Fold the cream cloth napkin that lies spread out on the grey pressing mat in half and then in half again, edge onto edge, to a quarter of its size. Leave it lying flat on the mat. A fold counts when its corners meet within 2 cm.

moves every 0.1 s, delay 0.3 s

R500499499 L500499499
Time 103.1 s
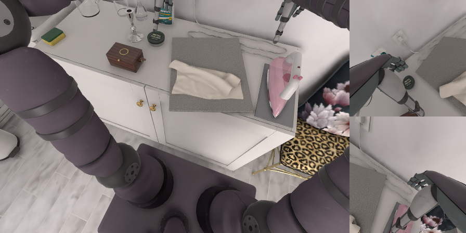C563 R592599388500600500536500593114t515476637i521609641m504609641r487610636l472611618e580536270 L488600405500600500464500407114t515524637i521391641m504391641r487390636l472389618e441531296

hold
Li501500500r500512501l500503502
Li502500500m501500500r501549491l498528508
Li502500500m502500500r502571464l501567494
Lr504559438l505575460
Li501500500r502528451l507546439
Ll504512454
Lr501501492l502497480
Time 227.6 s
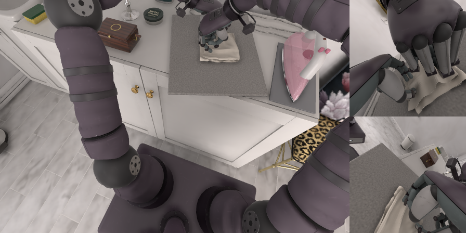C562 R535612380515598516401513510000t522546590i516543640m506535580r491532571l478532563e586544287 L542613402529596497405529509026t515478640i523438641m506437640r491468570l478468563e453548335

R500501494
R499500492
R499499491
R499499491
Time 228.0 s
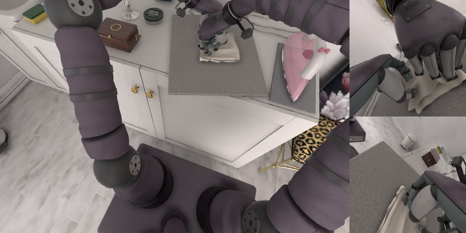C562 R535614379515598516401513510000t522546590i516543640m506535580r491532571l478532563e587543286 L542614402529596497405529509026t515479639i523438641m506437640r491468570l478468563e453548335

R499499492
hold
hold
hold
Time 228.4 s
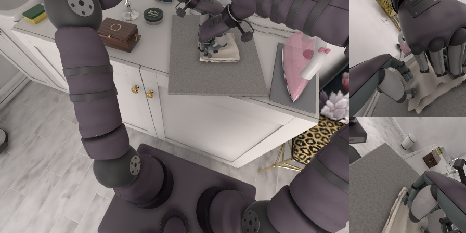C562 R535614376515598516401513510000t522546590i516543640m506535580r491532571l478532563e587542284 L542614402529596497405529509026t515479639i523438641m506437640r491468570l478468563e453548335

R500491499 L501492499t499506501i500496500m500496500
R501481499 L500484499t499518500i500485500m500486500
R505472498 L499478498t500518500
R511469497 L496480496t501509500
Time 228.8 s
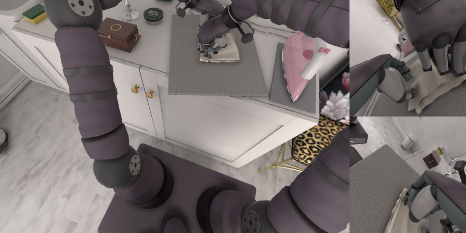C562 R535613376515598516401513510000t522546590i516543640m506535580r491532571l478532563e587542283 L542612402529596497405529509032t514482640i523435641m506435641r491468570l478468563e453548335

R522473494497500500500 L492487494t501500500m500497500
R533479491493500500500 L488493493
R542483488490500501500 L484496491
R545484487489500501500 L482496490
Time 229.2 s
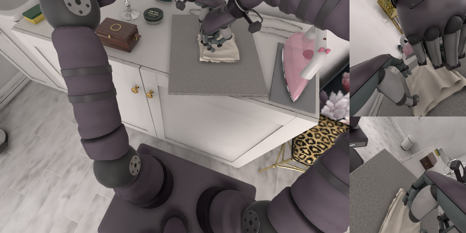C562 R539603375515598515401513510000t522546590i516543640m506535580r491532571l478532563e587540281 L540607401529596497405529509057t515495640i523423641m506424641r491468570l478468563e452546333

R540485487490500500500 L486497492
R530488489492500500500 L493500495
R518493493495500500500
L500501499
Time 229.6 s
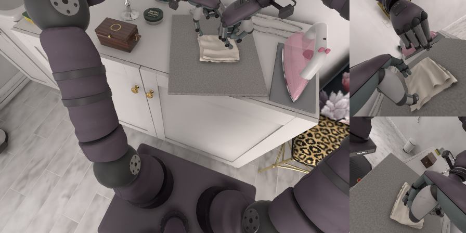C562 R555597369514599502401514508000t522546590i516543640m506535580r491532571l478532563e591542280 L534605398529596498405529509055t515493640i523423641m506423641r491468570l478468563e449544329

hold
hold
Li498503500m498503500
Li500502501m498503501
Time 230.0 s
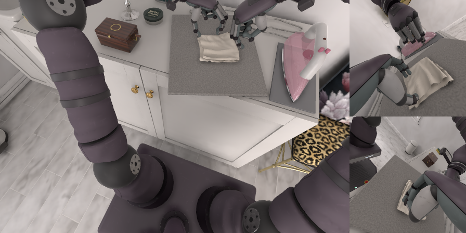C562 R558596368514599499401514508000t522546590i516543640m506535580r491532571l478532563e592542280 L534606398529596497405529509055t515493640i523423641m506423641r491468570l478468563e448544329

Li501506499m498505499
Li501506499m499505498
Li501506499m500505498
Li500505499m500505498
Li500505499m500505498
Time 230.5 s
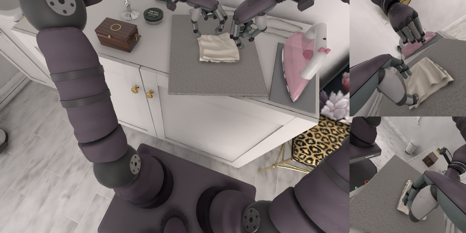C562 R558596368514599499401514508000t522546590i516543640m506535580r491532571l478532563e592542280 L534606398529596497405529509049t515493640i524430640m504429639r491468570l478468563e448544329

Li499505499m500505498
Li499505499m500505498
Li499505499m500505498
Li499505498m500505498
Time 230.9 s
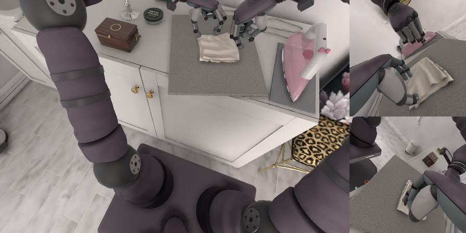C562 R558596368514599499401514508000t522546590i516543640m506535580r491532571l478532563e592542280 L534606398529596497405529509043t515493640i523436639m504435637r491468570l478468563e448544329

Li499505498m501505498
Li499505498m501505498
L501501498500500501500i500505498m500505498
L502507497501500507500i500505498m500505498
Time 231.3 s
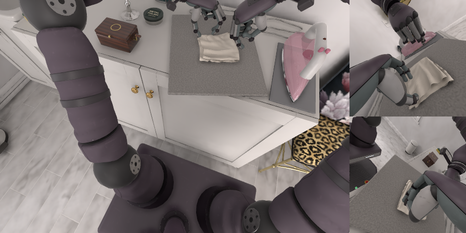C562 R558596368514599499401514508000t522546590i516543640m506535580r491532571l478532563e592542280 L534606398529596497405529509036t515493640i522442637m505442634r491468570l478468563e448544329

L504514495501500512500i500505498m500505498
L505516495501500511500i499505498m500505497
L504514496i499505498m500505497
L502511498i499505498m500504497
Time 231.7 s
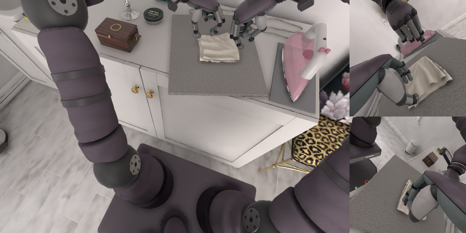C562 R558596368514599499401514508000t522546590i516543640m506535580r491532571l478532563e592542280 L534609398522597498403523509031t515493640i522448634m505447632r491468570l478468563e450543329

L501509499i499505498m500504497
L501506499i499505497m500504497
L501503500i500505497m500504497
L501502502i500505497m500504497
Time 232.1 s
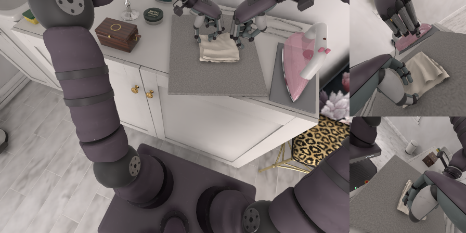C562 R558596368514599499401514508000t522546590i516543640m506535580r491532571l478532563e592542280 L535614397517598498402517509024t515493640i520455632m505454628r491468570l478468563e452543329

L500502505i500504497m500504497
L500502507i499504497m500504497
L500502508i499504497m500504497
L500502508i499504497m501504497
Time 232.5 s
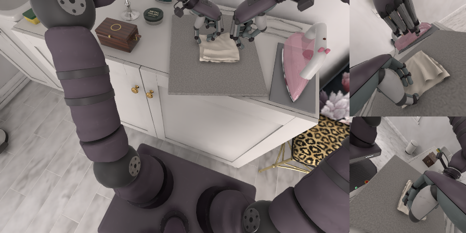C562 R558596368514599499401514508000t522546590i516543640m506535580r491532571l478532563e592542281 L535614398517599498402517509018t518493640i520461627m505459624r491468570l478468563e453544330

L499502508i499504497m501504497
Li500504497m501503497
Li499504497m501503497
Li499504497m501503497
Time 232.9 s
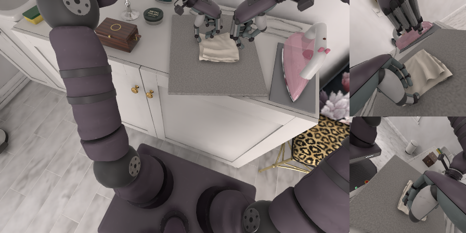C562 R558596368514599499401514508000t522546590i516543640m506535580r491532571l478532563e592542281 L536614401517599498402517509013t518492640i519465624m505463621r491468570l478468563e454545332

Li499504496m501503496
Li500504496m501503496
R499500500 Li500504496m501503496
R492503504502499503500 Li500504496m501503496
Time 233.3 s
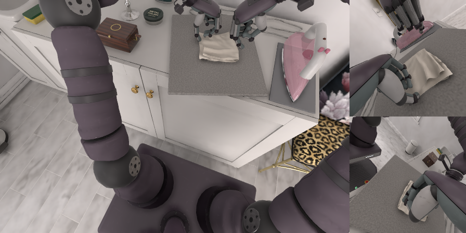C562 R558596368514599499401514508000t522546590i516543640m506535580r491532571l478532563e592542281 L535614401517599498402517509008t519492640i518470620m506467617r491468570l478468563e454546332

R483506509504499507500 Li499503496m500503496
R473510515507499512500 Li499503496m500503496
R466513519508499516500 Li499503496m500503496
R463518520509499518500 Li500503496m500503496
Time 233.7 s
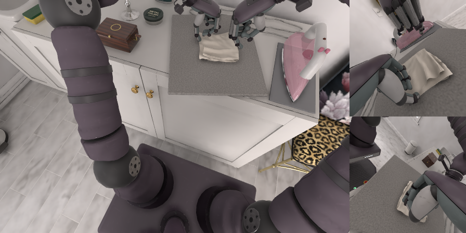C562 R555597370510599501401510507000t522546590i516543640m506535580r491532571l478532563e592543282 L535614401517599498402517509004t519492640i518475615m507471612r491468570l478468563e454546332

R465522519509498517500 Li500503496m500503496
R473522515509499515500 Li500502497m500503496
R482522510507499512500 Li500502497m500503496
R489518505505500509500 Lm500502496
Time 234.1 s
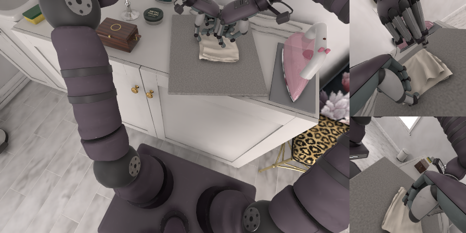C562 R542603378490599511401489506000t522546590i516543640m506535580r491532571l478532563e595547285 L535614401517599498402517509001t518492640i518478610m507474607r491468570l478468563e454546332

R493516502504500506500 Li500500498m499502496
R496514501502500504500 Lm499502496
R498513500501499502500 Li500500499m499502496
R500510499 Li500500498m499502496
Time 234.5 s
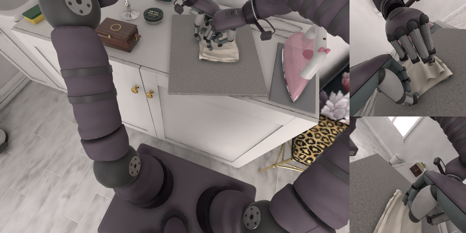C562 R536611381478596518403477504000t522546590i516543640m506535580r491532571l478532563e598551287 L535614401517599498402517509000t518492640i518480607m507476602r491468570l478468563e454546332

R500508498 Lm500502496
R500504497 Li500500498m500502496
R500502496 Li500500498m500502496
R500500493 Lm500502496
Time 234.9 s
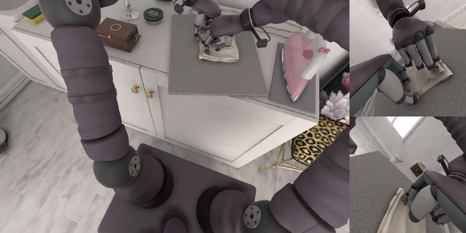C562 R535615381476595518403475503000t522546590i516543640m506535580r491532571l478532563e600552288 L535614401517599498402517509000t518492640i518480605m505479597r491468570l478468563e454546332

R499499492 Li500500498m500501497
R499499491 Li500500498m500500497
R499499492
R500500494 Li500500498m500500498
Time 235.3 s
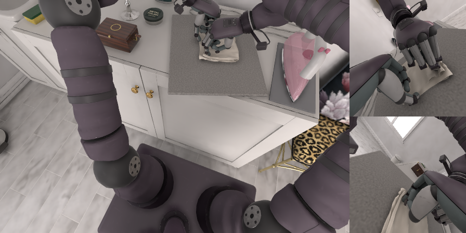C562 R535615379476595518403475503000t522546590i516543640m506535580r491532571l478532563e600552286 L535614401517599498402517509000t518492640i518480602m506481593r491468570l478468563e454546332

R500500496 Lm500500498
Li500500498m500499498
Li500500498
Lm500499498
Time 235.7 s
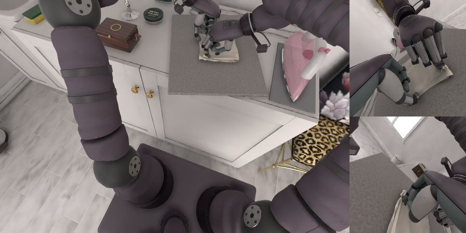C562 R535615377476595519403475503000t522546590i516543640m506535580r491532571l478532563e600551285 L535614401517599498402517509000t518492640i518480599m506481589r491468570l478468563e454546332

Li500500498
R500499497i499500501 Lm500499498
R500499494 Li500500498
R500499492 Lm500499498
R501500493i500499500 Li500500498
R500500495 Lm500499498
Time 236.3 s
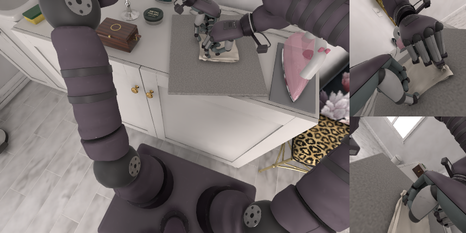C562 R535615376476595518403475503000t522546590i515543641m506535580r491532571l478532563e601550284 L535614401517599498402517509000t518492640i518480596m506479586r491468570l478468563e454546332

hold
Li500500498m500499498
Ri500500499
hold
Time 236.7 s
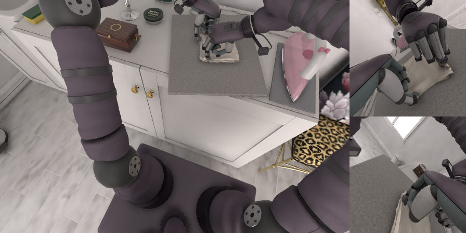C562 R535615375476595518403475503000t522546590i515542641m506535580r491532571l478532563e601550283 L535614401517599498402517509000t518492640i518480593m506477583r491468570l478468563e454546332

Li500499499m500499499
L502502501i500499499m500499499
L504502501i500499499m500499499
L506502501i500500498m500499498
L506502501i500500498
L507502501i500500498m500499498
L507502501
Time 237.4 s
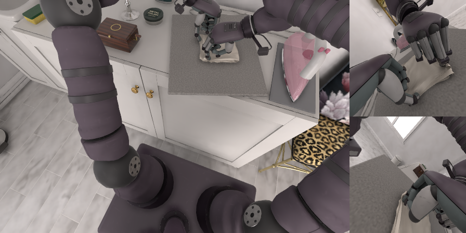C562 R535615375476595518403475503000t522546590i516542640m506535580r491532571l478532563e601550283 L536614401517599498402517509001t518494640i518479592m506476582r491468570l478468563e454546333

L505502501i500500498m500499498
hold
Li500499499
Li500499499m500499499
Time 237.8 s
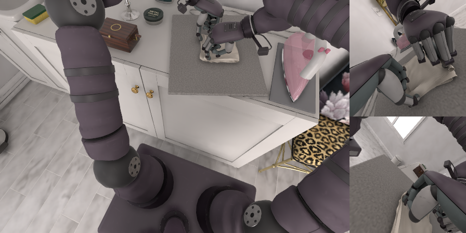C562 R535615375476595518403475503000t522546590i516542640m506535580r491532571l478532563e601550283 L538614402516599498402517509004t518496640i518479590m506475580r491468570l478468563e456546334

Li500499499m500499499
Li500500498
L503502500i500500498
R500499499 L504502500
R500496499 L505502500i500499499
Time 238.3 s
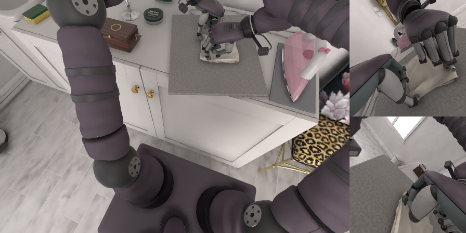C562 R535615375476595518403475503000t522546590i516542640m506535580r491532571l478532563e601550283 L539614402516599498402517509005t518496640i518478587m506474577r491468570l478468563e456546334

R500492499 L504502499i500499499
R500484499 L503502499i500499499
R501475499 Li500500498
R506467499 L501501499i500500498
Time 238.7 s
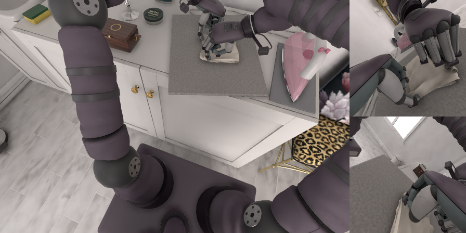C562 R535614375476595518403475503000t522546590i516542640m506535580r491532571l478532563e601549283 L540614402517599498402517509006t517496640i518477585m506474577r491468570l478468563e456547334

R512465498 L501499499
R522471496 L501493499i500499499
R530479493 L500485499i500499499
R538484490 L498475499i500499499
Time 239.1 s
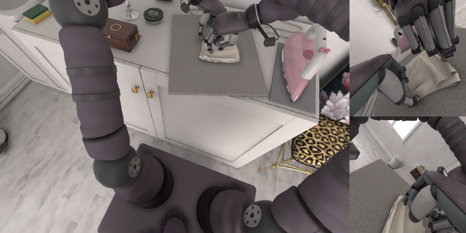C562 R537604375476595519403476503000t522546590i516542640m506535580r491532571l478532563e600547280 L540614402517599498402517509005t516495640i518477584m506474577r491468570l478468563e457547334

R542485489 L495469501i500499499
R539486489 L492468508i500499498
R533488491 L490470517
R525491493 L490478524i500500498
